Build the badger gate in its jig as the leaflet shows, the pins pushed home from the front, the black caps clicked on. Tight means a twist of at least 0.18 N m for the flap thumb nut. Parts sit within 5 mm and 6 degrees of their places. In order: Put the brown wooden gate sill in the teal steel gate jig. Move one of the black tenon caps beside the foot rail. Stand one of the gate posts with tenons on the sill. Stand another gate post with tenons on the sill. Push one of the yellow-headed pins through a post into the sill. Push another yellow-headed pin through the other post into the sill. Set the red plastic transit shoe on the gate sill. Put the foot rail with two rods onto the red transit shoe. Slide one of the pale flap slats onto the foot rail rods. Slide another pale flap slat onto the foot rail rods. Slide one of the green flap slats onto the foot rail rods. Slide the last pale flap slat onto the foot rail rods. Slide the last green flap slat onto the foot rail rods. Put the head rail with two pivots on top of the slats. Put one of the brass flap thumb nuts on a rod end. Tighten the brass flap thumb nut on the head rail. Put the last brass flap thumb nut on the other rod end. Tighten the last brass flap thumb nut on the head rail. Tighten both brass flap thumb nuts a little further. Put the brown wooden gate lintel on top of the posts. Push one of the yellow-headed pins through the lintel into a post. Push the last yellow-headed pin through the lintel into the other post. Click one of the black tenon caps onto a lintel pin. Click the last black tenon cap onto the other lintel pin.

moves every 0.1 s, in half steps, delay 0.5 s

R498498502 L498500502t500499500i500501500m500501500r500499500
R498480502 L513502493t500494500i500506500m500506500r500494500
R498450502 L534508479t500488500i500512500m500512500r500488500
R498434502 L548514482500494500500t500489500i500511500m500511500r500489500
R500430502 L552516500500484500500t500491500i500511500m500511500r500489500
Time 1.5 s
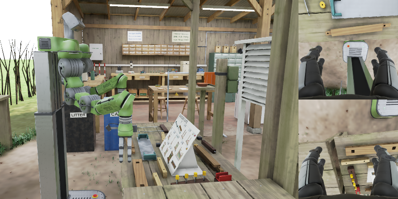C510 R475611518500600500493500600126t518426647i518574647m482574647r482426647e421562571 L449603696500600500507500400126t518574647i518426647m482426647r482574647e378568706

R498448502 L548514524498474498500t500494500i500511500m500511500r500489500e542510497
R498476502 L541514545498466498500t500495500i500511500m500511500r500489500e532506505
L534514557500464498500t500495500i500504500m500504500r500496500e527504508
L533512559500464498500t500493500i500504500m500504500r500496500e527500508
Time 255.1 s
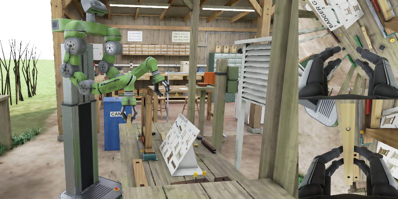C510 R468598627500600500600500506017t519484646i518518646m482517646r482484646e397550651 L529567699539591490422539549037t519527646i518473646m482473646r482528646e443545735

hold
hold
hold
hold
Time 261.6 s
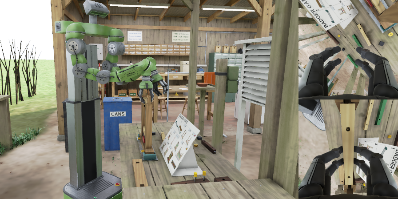C510 R496577668501600502599498514017t518484646i518517646m482517646r482484646e421534675 L526567706538591486427539557037t519527646i518473646m482473646r482528646e444545751

R498518504496500501500
R497520502
R497518499
R494514499502500499500
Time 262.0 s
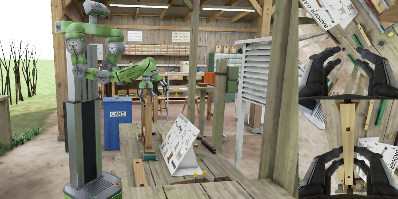C510 R496577669501600501599499514017t518484646i518517646m482517646r482484646e421535675 L526567706538591486427539557037t519527646i518473646m482473646r482528646e444545751

hold
R498498501
hold
hold
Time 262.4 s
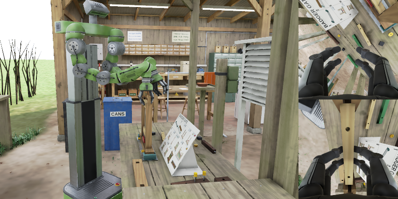C510 R496580669501600498599499514017t518484646i518517646m482517646r482484646e420536676 L526567706538591486427539557037t519527646i518473646m482473646r482528646e444545751

hold
R498512497504500495500t501521490i499469483m499468482r499530485
R497528495508500490500t501517493i499473488m499473487r499525489
R494544495508500480500t500514494i499477490m499476489r499521491
R492552496506500469500t500513495i499480491m499479491r499519492
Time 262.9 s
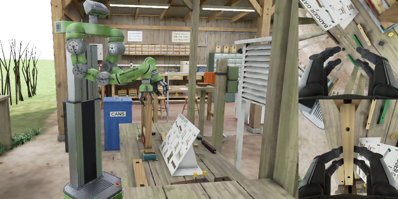C510 R496582669501600499599499514017t518484646i518517646m482517646r482484646e420538676 L526567706538592486427539557037t519527646i518473646m482473646r482528646e444545751

R491558497505500465500t500511496i499481492m499481492r499517494
R490562500505500468500t500510496i499482492m499482492r499515495
R493570500505500479500t500509497i499483493m499483493r499513496
R500574500t500508497i499483493m499483493r499513496
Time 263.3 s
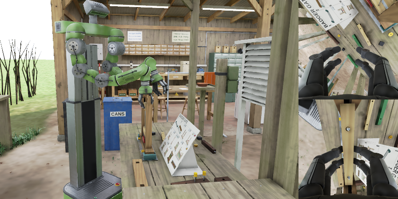C510 R496587669507600502599493514018t519484646i518517646m482517646r482483646e418541675 L526567706538591486427539557037t519527646i518473646m482473646r482528646e444545751

R502578499500500500500i499484493m499484493r499512496
R500578500i499484493m499484493r499512496
R498568501498500501500i499485494m499484494r499512496
R498556501i499485494m499485494r499512496
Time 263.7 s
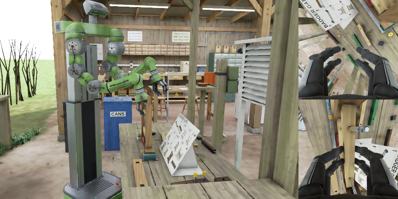C510 R495600669528596505595471514019t519484646i518519647m482518647r482483646e404553676 L526567706538591486427539557037t519527646i518473646m482473646r482528646e444545751

R496536501500500500500t500508497i499485494m499485494r499512496
R497518499i499485494m499485494r499512496
R497508499i499485494m499486494r499512496
Ri499485494m499486494r499512496
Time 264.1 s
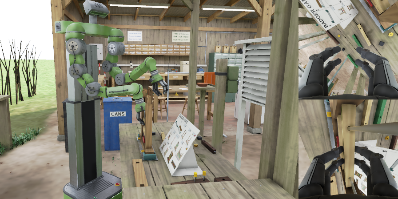C510 R495617668528596506595472514019t519483646i518518646m482518646r482483646e401557676 L526567706538592486427539557037t519527646i518473646m482473646r482528646e444545751

hold
hold
Rt500506498i499489496m499489496r499509497 Lt500504500i500496500m500496500r500503500
Rt500502500i500496499m500496499r500503500 Lt500505500i500495500m500495500r500504500
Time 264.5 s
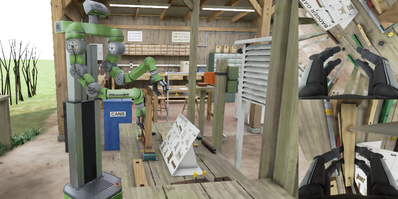C510 R495624669527596506595473514019t519483646i518518646m482518646r482482646e402557676 L526567706538591486427539557037t519527646i518473646m482473646r482528646e444545751

Rt500499500i500501500m500501500r500499500 Li500495500m500495500
Rt500499500i500501500m500501500r500499500
Rt500498500i500501500m500501500r500498500
Rt500498500i500502500m500502500r500498500
Rt500494500i500505500m500505500r500494500
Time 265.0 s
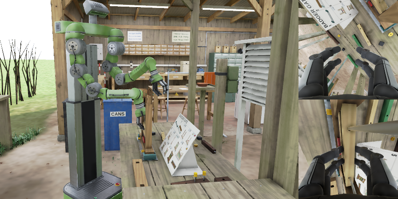C510 R495624669527596506595473514020t519483646i518519646m482518646r482482646e402557676 L526567706538591486427539557039t519528646i518473646m482473646r482528646e444545751

Rt500494500i500505500m500506500r500494500
hold
Rt500498500
R497496499 L501498504
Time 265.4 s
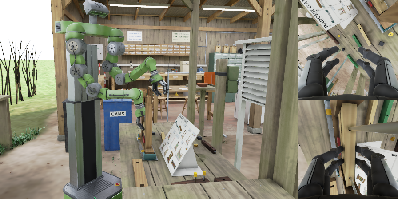C510 R495624669527596506595472514024t519481646i518521647m482521647r482481646e402558676 L526567706538592486427539557048t519532646i518468646m482468646r482531646e444545751

R489488498r500499500 L517498518498494501500
R479476498 L539498532499488503500
R462460494 L558498550498484504500
R450446491500502500500 L571498561498480504500
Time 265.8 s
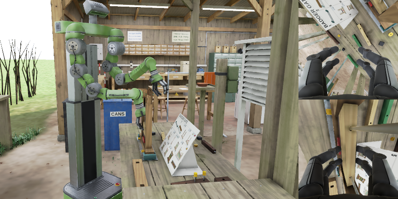C510 R495624669527596506595472514035t519475646i518526647m482526647r482475647e402558676 L526567706538591486427539557048t519532646i518468646m482468646r482531646e444545751

R445438480500506500500 L577498566498476504500
R445436465500512500500 L577496566498476504500
R448438446499522498500 L577498566498478504500
R452442431496530498500 L579498565499478503500
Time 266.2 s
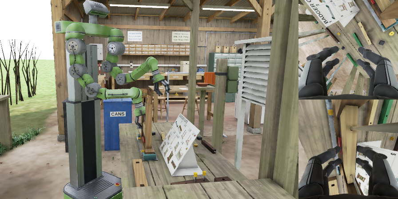C510 R493621668527596506595472514036t519474646i518527647m482527647r482474647e400558676 L530567710537592487424538553048t519532646i518468646m482468646r482531646e447545751

R456444421496536498500 L579498565501478504500
R456444418496538498500 L579496565498476504500
R458444417495538496500 L579496565498476504500
R458444417495538496500 L579498565498478504500
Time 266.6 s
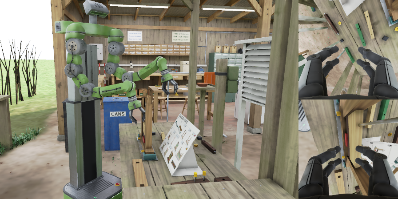C510 R482608664528596504595471509036t519474646i518527647m482527647r482473647e389559676 L547567724535593491415536539048t519532646i518468646m482468646r482531646e459542750

R455444417495536496500 L577496566499478503500
R455444417495536496500 L577496566499476503500
R455444417496538498500 L579496565498476504500e574440522
R458444417496538498500 L576496562497478502500e574434522
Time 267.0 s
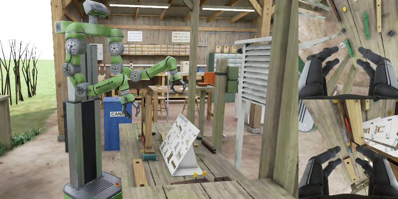C510 R472596648531595495594469486036t519474646i518527647m482527647r482473647e383558676 L565567738532595495408532524048t519532646i518468646m482468646r482531646e475537752

R458444417495538496500 L564496551498482501500e562438520
R457446420495536496500 L546498539500486500500e549448515
R461452429496532498500 L525494522
R470464445496526498500 L505496504501498497500
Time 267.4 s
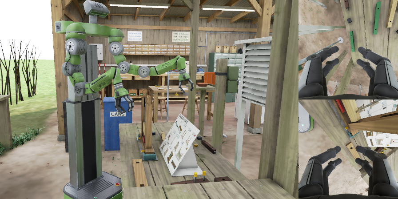C510 R463584630532593484586465463036t519474646i518527647m482527647r482473647e381556675 L583567752528596500404528507048t519532646i518468646m482468646r482531646e491528756

R481480469497514499500
R492492488
hold
R498500501
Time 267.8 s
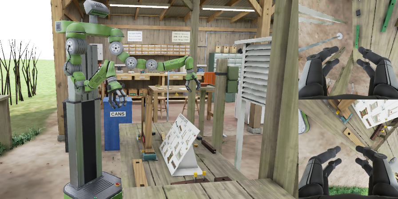C510 R454572612528592473571461442036t519474646i518527647m482527647r482473647e384553671 L598567764525597502403525493048t519532646i518468646m482468646r482531646e505514761

hold
hold
L494496499
L493494497
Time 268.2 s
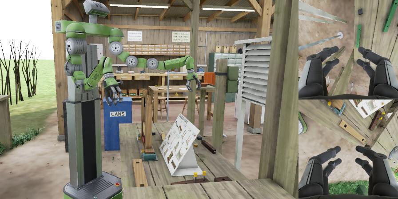C510 R450567604525591468564460434036t519474646i518527647m482527647r482473647e385551668 L599567764526597502404526492048t519532646i518468646m482468646r482531646e506513761

R497500499
hold
hold
R497500499 L496498501
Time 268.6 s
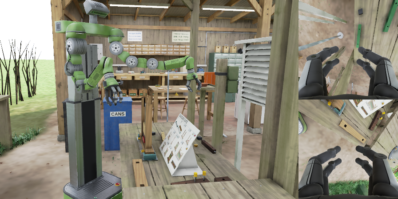C510 R450567605525591468564460435036t519474646i518527647m482527647r482473647e385551668 L599567764526597502404526492048t519532646i518468646m482468646r482531646e506513761

R497504499 L496502501
R496512501e500508500 L496508501e504508499
R496520501e500516500 L496516498e504516499
R497526499e500524500 L496526498e504522499
R497532499e500526500 L497532499e504524499
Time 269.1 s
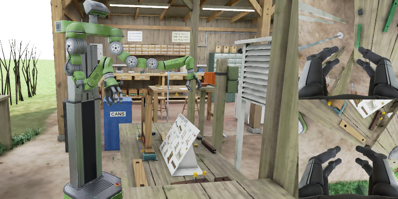C510 R450567605525591468564460434036t519474646i518527647m482527647r482473647e386551668 L599567764526597502404526492048t519532646i518468646m482468646r482531646e505513761

R497530499e500528500 L496528501e504524499
R497526499e501526497 L496522501e504524499
R497522499e502524496 L496522501e504524499
R497524499e501526497 L494524499e504524499
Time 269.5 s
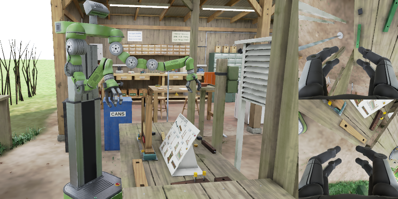C510 R450570605525591468564460434036t519474646i518527647m482527647r482473647e385553668 L599569764526597502404526492048t519532646i518468646m482468646r482531646e505515761

R496524498e501526497 L496522498e504524499
R497526499e501526497 L496524498e504524499
R497526499e502526499 L497524499e504524499
R497524499e502526499 L496522501e504524499
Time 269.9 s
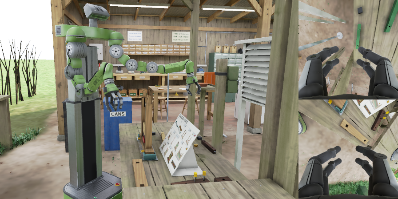C510 R450576605525591468564460435036t519474646i518527647m482527647r482473647e385559669 L599576764526597502404526492048t519532646i518468646m482468646r482531646e505521761

R497524499e502526499 L496522501e504524499
R497522499e503524498 L496520501e504522499
R497524499e502524499 L496522498e504522499
R497522499e502524499 L496520498e504520499
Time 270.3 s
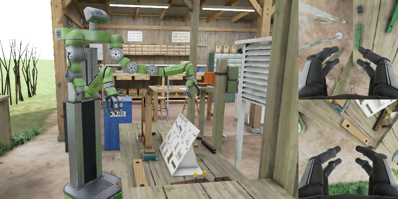C510 R450582605525591468564460434036t519474646i518527647m482527647r482473647e385565668 L599582764526597502404526492048t519532646i518468646m482468646r482531646e505527761

R496522501e502524499 L497520499e504520499
R497524499e502524499 L496522501e504522499
R497524499e502524499 L496522501e504522499
R497520499e503522498 L497518499e504522499
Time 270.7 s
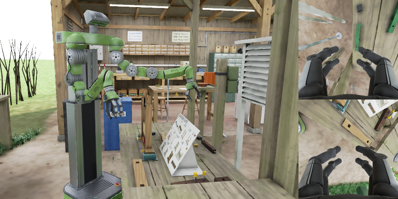C510 R450588605525591468564460435036t519474646i518527647m482527647r482473647e385570668 L599588764526597502404526492048t519532646i518468646m482468646r482531646e505533761

R497524499e502524499 L497522499e504524499
R497526499e502526499 L494522499e504524499
R497524499e502526499 L494520499e504522499
R497524499e502524499 L497524499e504522499
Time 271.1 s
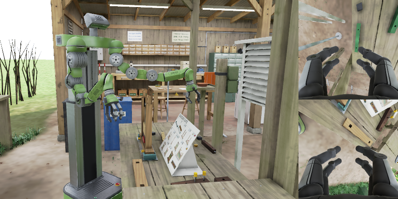C510 R450593605525591468564460435036t519474646i518527647m482527647r482473647e385576668 L599593764526597502404526492048t519532646i518468646m482468646r482531646e505538761

R497524499e502524499 L497524499e504522499
R497522499e502524499 L497520499e504522499
R497522499e502524499 L497518499e504522499
R497522499e502524499 L496520501e504522499
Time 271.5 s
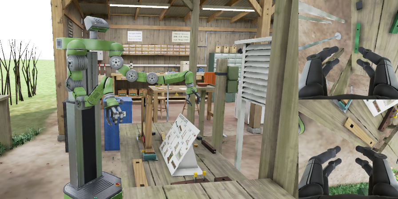C510 R450599605525591468564460434036t519474646i518527647m482527647r482473647e385581668 L599598764526597502404526492048t519532646i518468646m482468646r482531646e505543761

R497522499e502524499 L496520501e504520499
R497522499e502524499 L497520499e504520499
R497524499e502526499 L496524498e503522498
R497524499e502524499 L496524498e503524498
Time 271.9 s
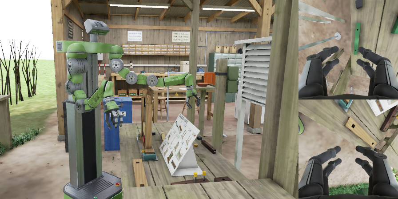C510 R450604605525591468564460435036t519474646i518527647m482527647r482473647e385586668 L599604764526597502404526492048t519532646i518468646m482468646r482531646e505549761

R497522499e502524499 L496522501e504522499
R497522499e502524499 L496518501e504520499
R497522499e502522499 L497518499e504520499
R497522499e502522499 L497520499e504522499
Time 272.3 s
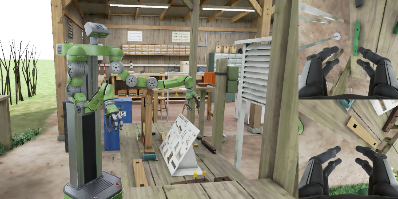C510 R450609605525591468564460435036t519474646i518527647m482527647r482473647e385591668 L599609764526597502404526492048t519532646i518468646m482468646r482531646e505554761

R498524501e502524499 L497522499e504522499
R498524501e502524499 L497522499e504522499
R497522499e502524499 L497520499e504522499
R497522499e501524497 L496520501e502522499
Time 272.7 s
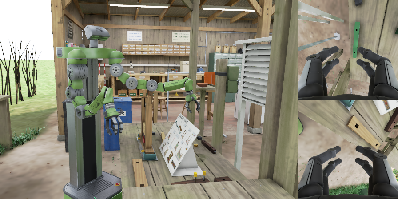C510 R450614605525591468564460435036t519474646i518527647m482527647r482473647e385597668 L599614764526597502404526492048t519532646i518468646m482468646r482531646e505559761

R497522499e502522499 L496518501e502520499
R497520499e502520499 L497518499e504520499
R497522499e502522499 L496520498e504520499
R497520499e502522499 L496520498e503520498
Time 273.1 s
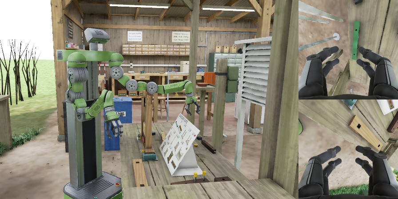C510 R450619605525591468564460435036t519474646i518527647m482527647r482473647e385602668 L599619764526597502404526492048t519532646i518468646m482468646r482531646e505564761

R497520499e502522499 L497520499e504520499
R497522499e502522499 L496520501e504520499
R497520499e502522499 L496518501e503520501
R497518499e502520499 L497516499e504518499
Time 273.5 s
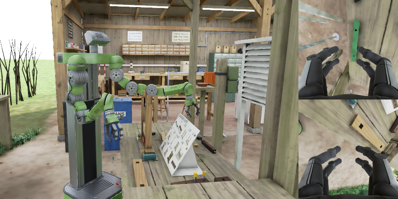C510 R450624605525591468564460435036t519474646i518527647m482527647r482473647e385607668 L599624764526597502404526492048t519532646i518468646m482468646r482531646e505569761

R497520499e502520499 L497518499e504518499
R497520499e502520499 L497518499e504518499
R498520501e502520499 L497518499e504520499
R498520501e502522499 L497516499e504520499
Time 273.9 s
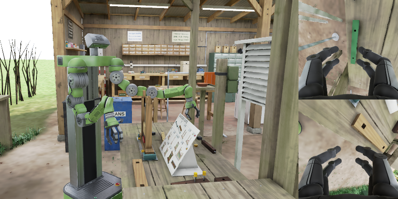C510 R450629605525591468564460434036t519474646i518527647m482527647r482473647e385612668 L599629764526597502404526492048t519532646i518468646m482468646r482531646e505574761

R497522499e502522499 L497518499e504520499
R497520499e501522497 L496520501e503520501
R497520499e502522499 L497518499e503520501
R497522499e502522499 L497520499e504520499
